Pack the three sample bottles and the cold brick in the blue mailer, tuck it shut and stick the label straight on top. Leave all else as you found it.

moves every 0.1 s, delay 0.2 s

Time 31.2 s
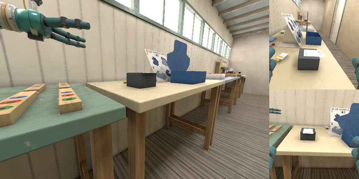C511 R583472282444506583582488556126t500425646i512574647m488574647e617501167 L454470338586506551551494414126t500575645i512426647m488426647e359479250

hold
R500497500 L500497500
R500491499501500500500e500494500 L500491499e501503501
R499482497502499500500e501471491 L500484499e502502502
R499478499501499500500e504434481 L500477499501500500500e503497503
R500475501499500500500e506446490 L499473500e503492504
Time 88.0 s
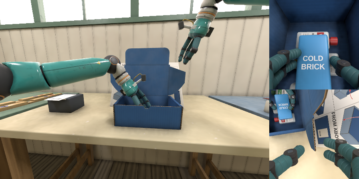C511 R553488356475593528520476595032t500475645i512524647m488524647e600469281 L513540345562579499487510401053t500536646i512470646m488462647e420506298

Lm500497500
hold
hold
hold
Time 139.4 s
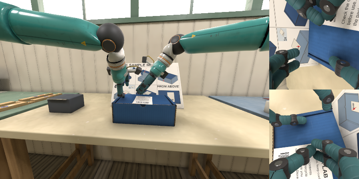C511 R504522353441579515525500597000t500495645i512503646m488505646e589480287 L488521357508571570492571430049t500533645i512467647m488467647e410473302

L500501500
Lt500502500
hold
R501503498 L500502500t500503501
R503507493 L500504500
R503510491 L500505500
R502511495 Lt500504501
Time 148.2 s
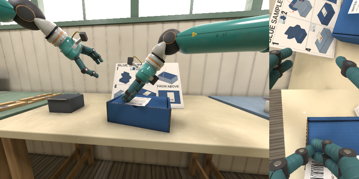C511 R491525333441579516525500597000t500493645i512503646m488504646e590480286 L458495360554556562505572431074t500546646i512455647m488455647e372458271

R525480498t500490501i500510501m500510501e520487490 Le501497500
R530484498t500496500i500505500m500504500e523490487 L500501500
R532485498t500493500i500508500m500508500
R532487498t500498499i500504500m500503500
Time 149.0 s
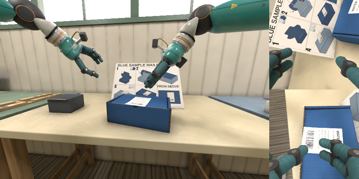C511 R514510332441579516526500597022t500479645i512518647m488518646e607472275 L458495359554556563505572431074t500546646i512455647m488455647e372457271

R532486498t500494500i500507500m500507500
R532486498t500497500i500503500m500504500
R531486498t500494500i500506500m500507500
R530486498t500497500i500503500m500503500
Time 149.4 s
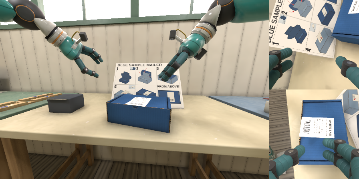C511 R528504331441579516526500597033t500474646i512524647m488524647e615470268 L458495359554556563505572431074t500546646i512455647m488455647e372457271

R526489499t500495500i500506500m500505500
R520492500i500504500
R511496500
hold
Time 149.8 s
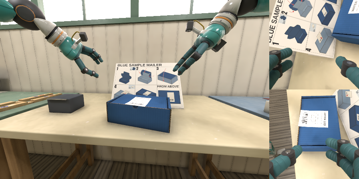C511 R539499330441579516526500597043t500470646i512529647m488529647e619468263 L458495359554556563505572431074t500546646i512455647m488455647e372457271

hold
hold
hold
hold
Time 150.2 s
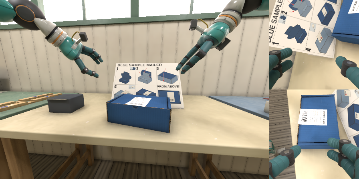C511 R540499330441579516526500597045t500469646i512530647m488530647e620468262 L458495360554556563505572431074t500546646i512455647m488455647e372457271

hold
hold
hold
hold
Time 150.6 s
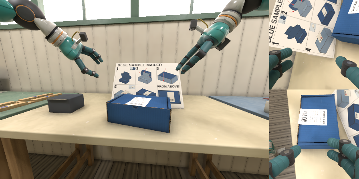C511 R540499330441579516526500597045t500469646i512530647m488530647e620468262 L458495360554556563505572431074t500546646i512455647m488455647e372457271

hold
hold
hold
hold
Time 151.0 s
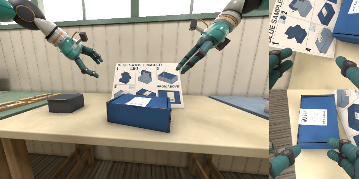C511 R540499330441579516526500597045t500469646i512530647m488530647e620468262 L458495360554556563505572431074t500546646i512455647m488455647e372457271

done
